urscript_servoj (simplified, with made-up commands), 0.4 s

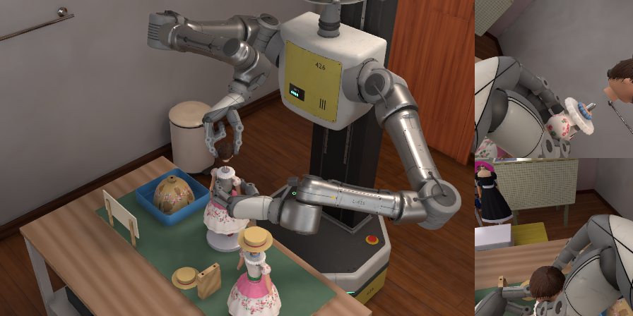R joints 103 34 -65 100 -120 91 -51, 602 108 310, 30 48 -82, 85 -52 0, 21, tips 14 23 134, 17 73 135, 7 48 68, -11 46 60. L joints 38 61 -32 111 131 -29 32, 607 119 212, -29 -95 -7, -96 29 0, 26, tips 15 -29 134, 26 -71 135, 7 -70 135, -11 -47 60. Torso joints 522. Base. Camera 1463 1016 1239, -56 -56 -61, -70 71 -1
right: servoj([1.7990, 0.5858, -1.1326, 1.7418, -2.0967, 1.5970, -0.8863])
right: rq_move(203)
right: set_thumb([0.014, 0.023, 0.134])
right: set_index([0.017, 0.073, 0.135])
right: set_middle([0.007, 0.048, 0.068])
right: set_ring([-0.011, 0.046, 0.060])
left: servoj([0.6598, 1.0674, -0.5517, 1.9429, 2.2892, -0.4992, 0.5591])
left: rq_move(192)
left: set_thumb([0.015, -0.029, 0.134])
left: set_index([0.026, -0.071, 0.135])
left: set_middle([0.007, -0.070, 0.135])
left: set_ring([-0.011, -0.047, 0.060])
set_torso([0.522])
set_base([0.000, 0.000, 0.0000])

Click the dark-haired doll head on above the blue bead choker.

right: servoj([1.7831, 0.5849, -1.1446, 1.7545, -2.1126, 1.5892, -0.8732])
right: rq_move(241)
right: set_thumb([0.020, 0.064, 0.119])
right: set_index([0.023, 0.035, 0.118])
right: set_middle([0.007, 0.047, 0.068])
left: servoj([0.6587, 1.0662, -0.5531, 1.9409, 2.2882, -0.5007, 0.5577])
left: rq_move(228)
left: set_thumb([0.015, -0.051, 0.127])
left: set_index([0.024, -0.058, 0.131])
left: set_middle([0.006, -0.060, 0.131])
left: set_ring([-0.011, -0.046, 0.061])
set_base([0.000, 0.000, 0.0003])
